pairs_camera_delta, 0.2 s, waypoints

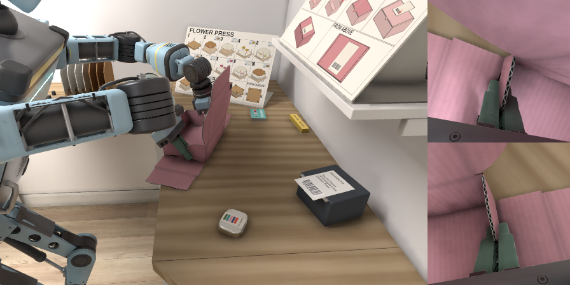R -74 37 883, 59 77 26, -29 50 -82, 3. L -3 -59 1049, 24 84 49, -15 53 -84, 3. Base. Camera 517, 2 -85 -53

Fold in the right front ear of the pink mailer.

R: position x=+9 y=+14 z=+2 rotation rx=-0.8 ry=-2.3 rz=-2.1 grip=+2 | L: position x=-5 y=+12 z=+4 rotation rx=-0.1 ry=-3.2 rz=-0.7 grip=+2 | base forward=+0 left=+0 turn_left=+0.0
